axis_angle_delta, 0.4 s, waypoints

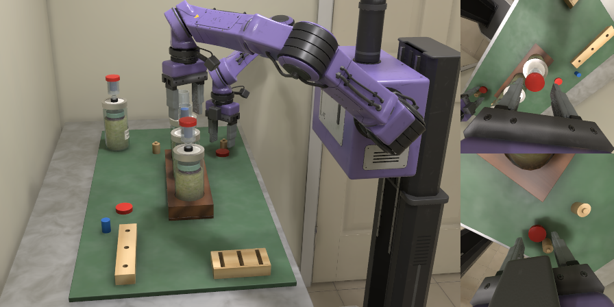R 371 -281 60, 0 0 -100, 69 -72 0, 58. L 501 44 274, 0 0 -100, 87 49 0, 57. Base. Camera 584 1337 735, -13 -91 -40, -99 14 1

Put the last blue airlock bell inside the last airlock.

right position: 0.0 0.0 0.0
left position: 7.7 3.2 -0.8; rotation: -0.15 -0.34 0.93 12.2
base: 0.0 0.0 0.0
